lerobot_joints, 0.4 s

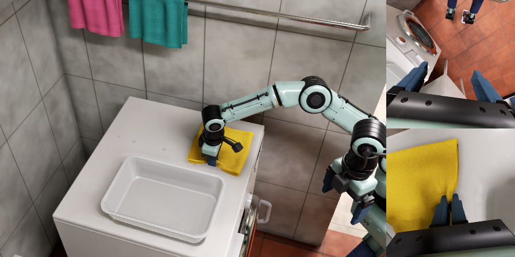R joints 35 34 10 64 -28 69 26, 385 -508 17, -8 -8 -99, 72 68 -11, 11. L joints -50 22 -1 74 -19 93 48, 292 -53 279, 0 0 -100, 0 100 0, 94. Torso joints 291. Camera 906 341 1159, -33 -63 -71, -89 46 1
{"right_j1.pos": 35.2, "right_j2.pos": 34.2, "right_j3.pos": 10.2, "right_j4.pos": 64.2, "right_j5.pos": -27.7, "right_j6.pos": 69.3, "right_j7.pos": 26.2, "right_grip.pos": 12, "left_j1.pos": -50.0, "left_j2.pos": 22.5, "left_j3.pos": -0.9, "left_j4.pos": 74.2, "left_j5.pos": -18.8, "left_j6.pos": 93.3, "left_j7.pos": 48.3, "left_grip.pos": 100, "t1.pos": 291.3}

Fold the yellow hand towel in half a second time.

{"right_j1.pos": 36.2, "right_j2.pos": 33.8, "right_j3.pos": 10.2, "right_j4.pos": 64.8, "right_j5.pos": -27.5, "right_j6.pos": 68.7, "right_j7.pos": 25.3, "right_grip.pos": 5, "left_j1.pos": -50.0, "left_j2.pos": 22.6, "left_j3.pos": -0.9, "left_j4.pos": 74.0, "left_j5.pos": -18.8, "left_j6.pos": 93.3, "left_j7.pos": 48.3, "left_grip.pos": 100, "t1.pos": 291.1}
